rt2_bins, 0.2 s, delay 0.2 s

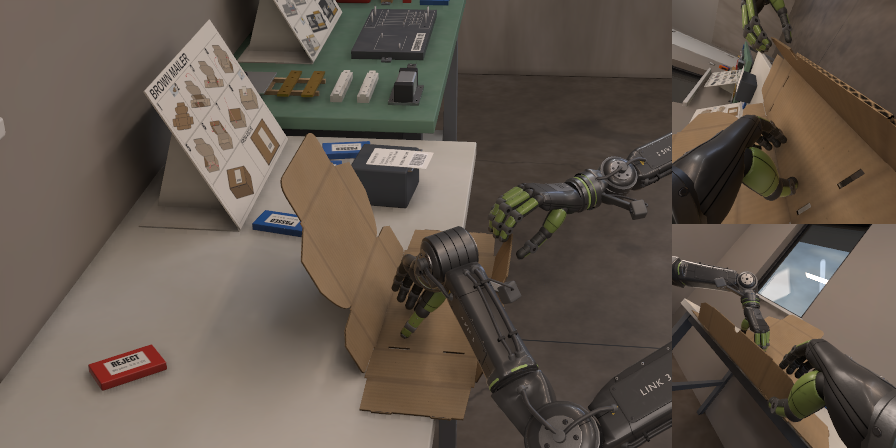R 457 -123 851, 49 56 -67, 43 52 74, 45, tips 15 17 125, 21 77 125, 4 77 125, -13 77 122, -28 80 110. L 555 101 817, 42 2 -91, -16 99 -5, 55, tips 10 -13 124, 19 -83 125, 4 -83 125, -13 -85 121, -28 -87 109. Base. Camera 90 1480 1724, 35 -82 -45, -93 -37 -4

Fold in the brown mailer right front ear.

0 148 136 135 118 135 145 123 128 128 128 128 128 128 128 128 128 128 128 128 128 128 128 128 128 128 128 128 128 100 128 129 129 128 128 128 128 128 128 128 128 128 128 128 128 128 128 128
